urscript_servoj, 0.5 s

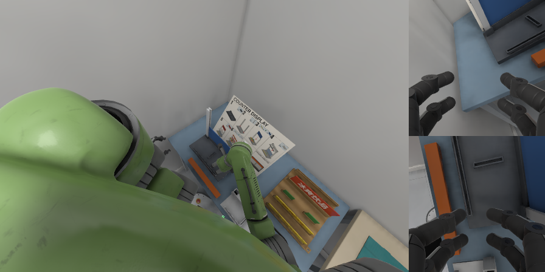R joints -42 -36 62 80 48 -120 116, 320 62 133, 3 21 -98, 85 -52 -8, 24, tips 18 -20 146, 18 20 147, -18 20 146, -18 -20 146. L joints 93 -27 27 93 112 -140 11, 271 401 128, 82 -25 -52, -52 -70 -49, 57, tips 19 36 146, 18 -36 146, -18 -36 147, -18 36 146. Torso joints 822. Base. Camera 88 33 841, 43 24 -87, 49 -87 0
servoj([-0.7338, -0.6289, 1.0831, 1.4042, 0.8408, -2.0871, 2.0269]) # right
rq_move(207) # right
set_thumb([0.018, -0.020, 0.146]) # right
set_index([0.018, 0.020, 0.147]) # right
set_middle([-0.018, 0.020, 0.146]) # right
set_ring([-0.018, -0.020, 0.146]) # right
servoj([1.6283, -0.4669, 0.4628, 1.6226, 1.9510, -2.4401, 0.1851]) # left
rq_move(141) # left
set_thumb([0.019, 0.036, 0.146]) # left
set_index([0.018, -0.036, 0.146]) # left
set_middle([-0.018, -0.036, 0.147]) # left
set_ring([-0.018, 0.036, 0.146]) # left
set_torso([0.822])
set_base([0.000, 0.000, 0.0000])

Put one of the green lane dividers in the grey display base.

servoj([-0.5936, -0.8254, 0.9369, 1.6352, 0.5551, -1.8844, 1.7391]) # right
rq_move(206) # right
servoj([1.6278, -0.4669, 0.4616, 1.6234, 1.9489, -2.4380, 0.1841]) # left
rq_move(140) # left
set_base([0.000, 0.000, 0.0002])
